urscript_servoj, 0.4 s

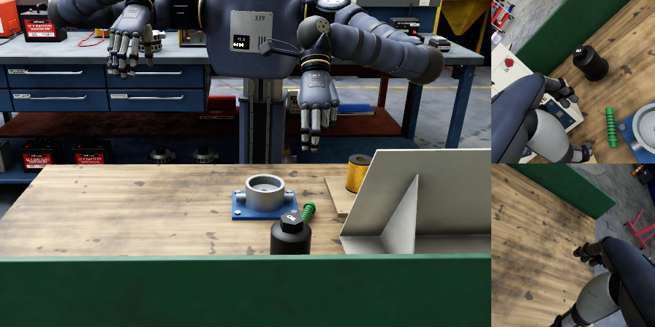R joints 91 54 -65 127 -110 97 -113, 472 -190 290, 0 0 -100, 100 0 0, 96, tips 15 -12 123, 21 106 124, 4 106 125, -13 107 122, -28 104 102. L joints 70 47 -62 113 46 -94 64, 564 211 185, 1 3 -100, -99 -17 -2, 60, tips 15 -9 124, 24 -84 125, 6 -85 125, -10 -40 66, -21 -39 60. Torso joints 724. Camera 1455 265 551, -88 -18 -43, -21 98 1
servoj([1.5865, 0.9438, -1.1430, 2.2167, -1.9166, 1.7009, -1.9695]) # right
rq_move(0) # right
set_thumb([0.015, -0.012, 0.123]) # right
set_index([0.021, 0.106, 0.124]) # right
set_middle([0.004, 0.106, 0.125]) # right
set_ring([-0.013, 0.107, 0.122]) # right
set_little([-0.028, 0.104, 0.102]) # right
servoj([1.2172, 0.8207, -1.0802, 1.9745, 0.7984, -1.6322, 1.1143]) # left
rq_move(94) # left
set_thumb([0.015, -0.009, 0.124]) # left
set_index([0.024, -0.084, 0.125]) # left
set_middle([0.006, -0.085, 0.125]) # left
set_ring([-0.010, -0.040, 0.066]) # left
set_little([-0.021, -0.039, 0.060]) # left
set_torso([0.724])

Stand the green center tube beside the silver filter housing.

servoj([1.2668, 0.6283, -1.1288, 1.7103, 0.6909, -1.7874, 1.2631]) # left
rq_move(95) # left
set_index([0.024, -0.085, 0.125]) # left
set_little([-0.021, -0.039, 0.061]) # left
